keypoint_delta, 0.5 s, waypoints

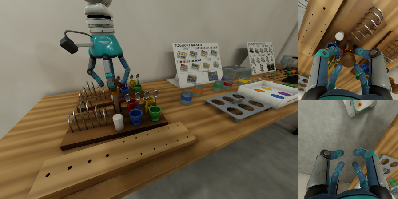R 409 91 67, 1 100 1, 6 -1 100, 34, tips 0 -23 123, 24 0 123, 0 24 123, -23 0 123. L -116 114 306, 1 100 1, -97 1 -26, 49, tips 0 31 122, 31 0 123, 0 -31 123, -31 0 123. Base. Head 24 30. Camera 281, 0 50 87, 100 0 0

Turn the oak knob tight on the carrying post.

R500500500500500495500500504t500501499i500500500m500499500r500500500 L500500499506500476492500526t500500500i500500500m500500500r500500500 B500500500 E499500
